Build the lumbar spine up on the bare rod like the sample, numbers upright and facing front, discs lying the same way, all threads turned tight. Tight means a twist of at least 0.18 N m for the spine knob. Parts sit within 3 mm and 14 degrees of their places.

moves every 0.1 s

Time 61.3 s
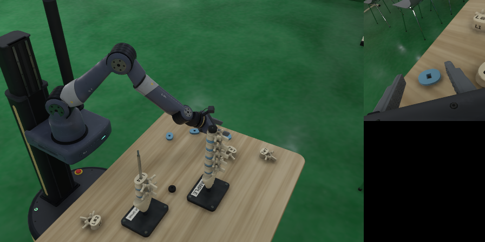C540 R547763556580554525529502404069e443667548

hold
hold
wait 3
R498498499
hold
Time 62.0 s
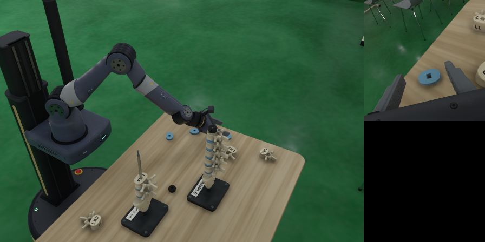C540 R547763556580554525529502404069e443667547

hold
hold
R505508501
R510518503
R511522503
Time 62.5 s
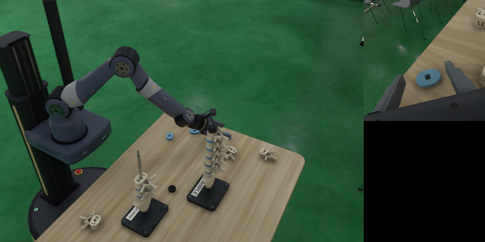C540 R550768556580554525529502404069e446671548

R510519503
R506513502
R502506500
R500500499
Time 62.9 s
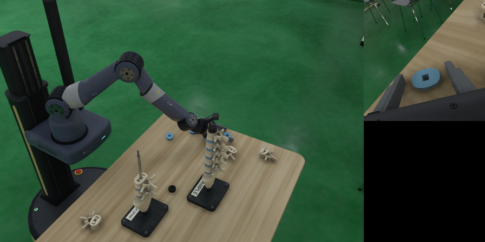C540 R552773557580554525529502404069e450676548

hold
R499499500
R499499500500499500473
hold
hold
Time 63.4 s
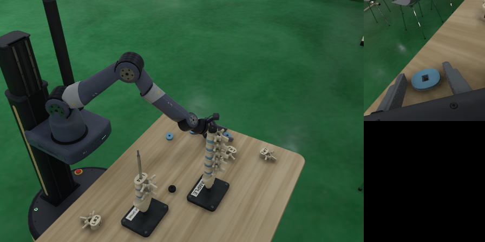C540 R553773557580554526530502405057e450677548

hold
hold
hold
hold
R498499500500500500494
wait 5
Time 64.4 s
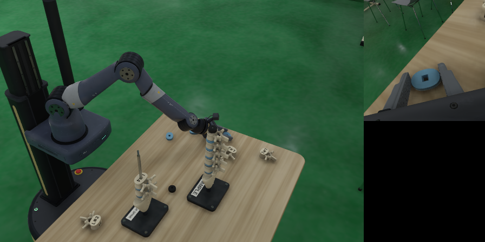C540 R552773557580554526530502405047e450676548

R499487499
R498475497500501500500
R491467489500503500500
R482465480500505501500
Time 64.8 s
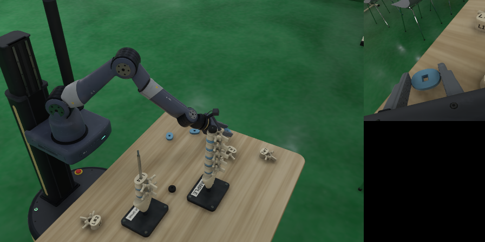C540 R551765555580554524528502404047e446670547

R475465472501507502500
R470467467501508503500
R468470466500508502500
R467471465500508501500
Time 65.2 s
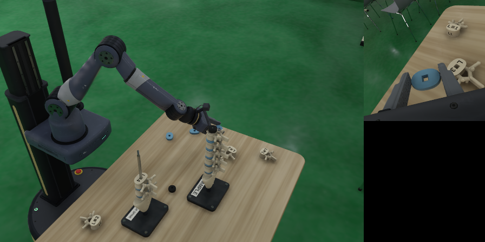C540 R540750542581557516517503402047e433657544

R467471464500507501500
R467471465500507501500
R466472465500507501500
R466473464500508500500
